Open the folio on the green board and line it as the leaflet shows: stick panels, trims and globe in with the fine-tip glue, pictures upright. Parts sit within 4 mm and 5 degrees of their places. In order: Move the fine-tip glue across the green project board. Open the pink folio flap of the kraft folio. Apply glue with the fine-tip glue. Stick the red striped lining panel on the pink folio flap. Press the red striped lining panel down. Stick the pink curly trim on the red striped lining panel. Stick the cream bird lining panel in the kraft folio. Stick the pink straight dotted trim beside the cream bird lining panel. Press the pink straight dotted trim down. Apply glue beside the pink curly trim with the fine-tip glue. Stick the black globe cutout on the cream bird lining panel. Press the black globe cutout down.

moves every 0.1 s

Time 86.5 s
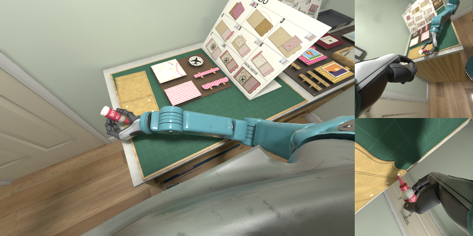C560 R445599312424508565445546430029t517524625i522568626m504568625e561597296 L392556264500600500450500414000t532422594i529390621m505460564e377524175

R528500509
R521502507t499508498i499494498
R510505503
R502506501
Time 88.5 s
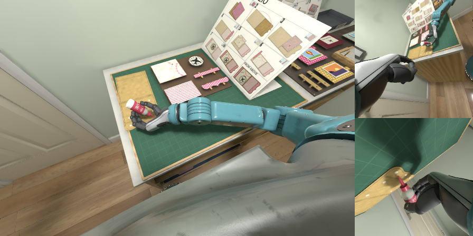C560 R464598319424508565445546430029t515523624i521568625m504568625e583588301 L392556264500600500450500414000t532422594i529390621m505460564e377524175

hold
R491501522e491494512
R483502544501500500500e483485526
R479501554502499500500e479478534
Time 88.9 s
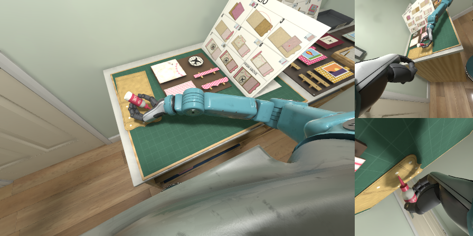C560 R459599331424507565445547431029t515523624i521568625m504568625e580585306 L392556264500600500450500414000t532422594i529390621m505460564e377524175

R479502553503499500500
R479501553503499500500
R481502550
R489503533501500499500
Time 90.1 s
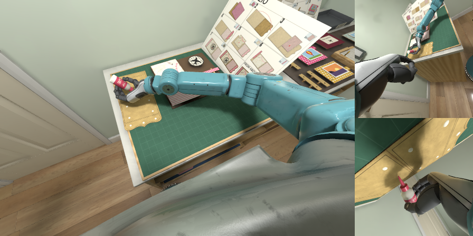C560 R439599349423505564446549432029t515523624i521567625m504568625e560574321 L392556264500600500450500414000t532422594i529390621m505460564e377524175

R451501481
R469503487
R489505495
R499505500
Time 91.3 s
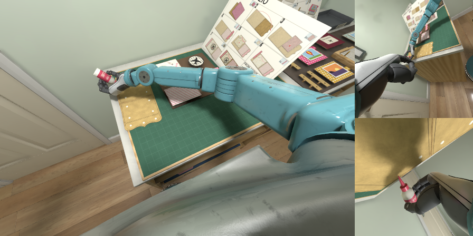C560 R422599361423505564446549432029t515523624i521567625m504568625e538569322 L392556264500600500450500414000t532422594i529390621m505460564e377524175

R491502527
R495505512
R499506502
R500504500
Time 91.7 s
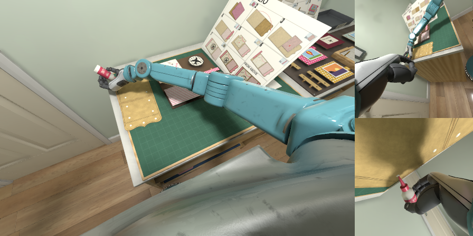C560 R420601366423505564446549431029t515523624i521567625m504568625e531571319 L392556264500600500450500414000t532422594i529390621m505460564e377524175

R500500500
R500494500
R512492504
R533496512
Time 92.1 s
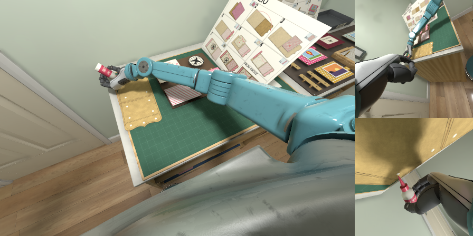C560 R424599367423505564446549432029t515523624i521567625m504568625e533571320 L392556264500600500450500414000t532422594i529390621m505460564e377524176

R549500518e543503508
R553501520500500500500e545503506
R541502515
R520505507
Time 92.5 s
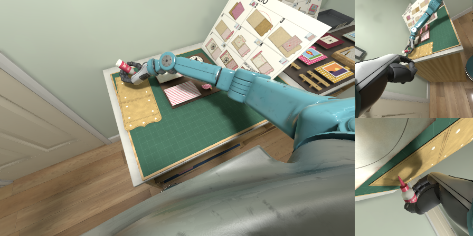C560 R442600374423505564446549432029t515523624i521567625m504568625e550572322 L392556264500600500450500414000t532422594i529390621m505460564e377524175

R504505501
R499504500
R499499500
R500494500
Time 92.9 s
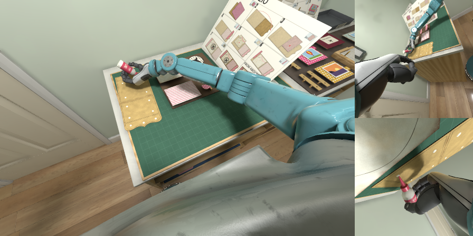C560 R442601374423505564446549432029t515523624i521567625m504568625e550573322 L392556264500600500450500414000t532422594i529390621m505460564e377524175

R499492505500503500500
R496496514500507500500
R493500521500511500500
R492502523500512500500
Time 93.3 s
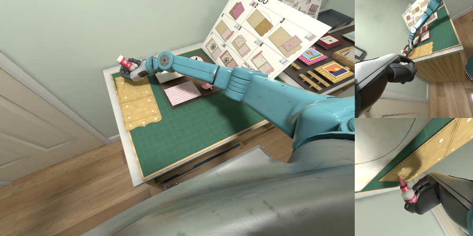C560 R441599381431505572439549438029t515523624i521567625m504568625e548571323 L392556264500600500450500414000t532422594i529390621m505460564e377524175

R494502518500509500500
R498504509
R500505503
R500504501500501500500
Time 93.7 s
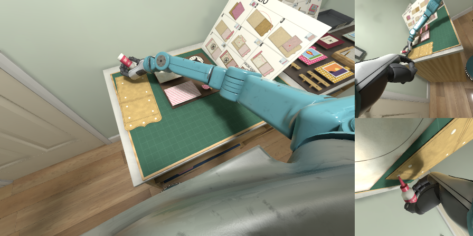C560 R440601385436505576435549442029t515523624i521567625m504568625e543571323 L392556264500600500450500414000t532422594i529390621m505460564e377524175

R500500500
R500494499
R492492497e496491504
R477496492e481491501
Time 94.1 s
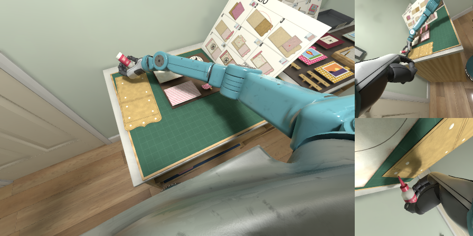C560 R437599384436505577435549442029t515523624i521567625m504568625e543569324 L391556264500600500450500414000t532422594i529390621m505460564e377524175

R465500487e470494496
R462501486e465496493
R471502489e472499492
R486504495e484502494
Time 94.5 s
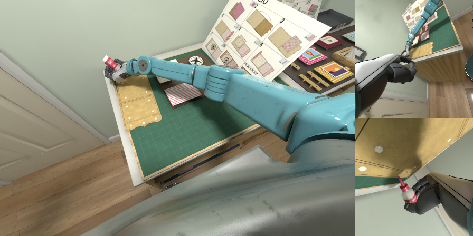C560 R424600379436505577435549442029t515523624i521567625m504568625e530567321 L392556264500600500450500414000t532422594i529390621m505460564e377524176

R497506499e494503496
R500504500
R500499500
R500494500
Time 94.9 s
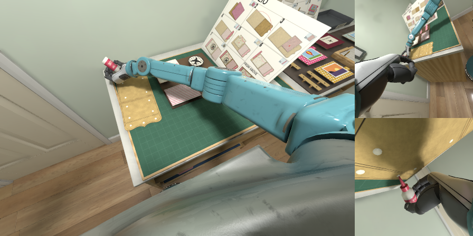C560 R424601379436505577435549442029t515523624i521567625m504568625e529568320 L392556264500600500450500414000t532422594i529390621m505460564e377524176

R492493497
R476496491
R472502489
R484506494
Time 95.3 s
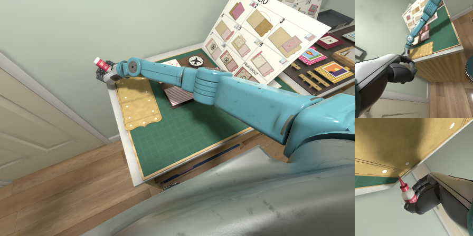C560 R416600376436505577435549442029t515523624i521567625m504568625e522566318 L392556264500600500450500414000t532422594i529390621m505460564e377524176

R497507499
hold
R500499500
R500494500
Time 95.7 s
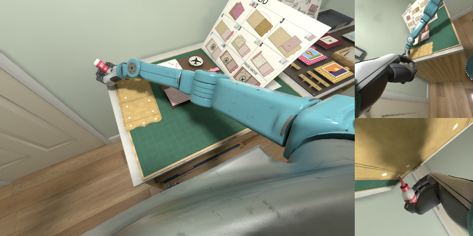C560 R415601376436505577435549442029t515523624i521567625m504568625e520567316 L392556264500600500450500414000t532422594i529390621m505460564e377524176

R500492500
hold
R500499500
hold
hold
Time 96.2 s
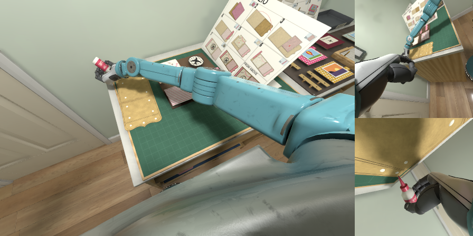C560 R415599376436505577435549442029t515523624i521567625m504568625e521566317 L392556264500600500450500414000t532422594i529390621m505460564e377524175

R503497496498501501500e509491510
R507496492494502501500e517483517
R510497490492502501500e518480518
R509498487491502501500
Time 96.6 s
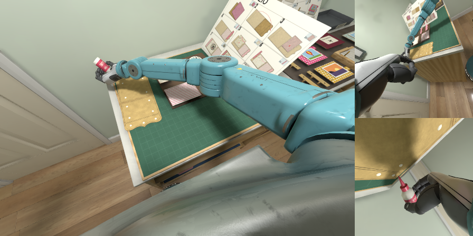C560 R418598374438509578433545441029t515523624i521567625m504568625e526560322 L392556264500600500450500414000t532422594i529390621m505460564e377524175

R510497486488503501500
R513495485481507503500
R517492484476510504500
R519491483474510504500
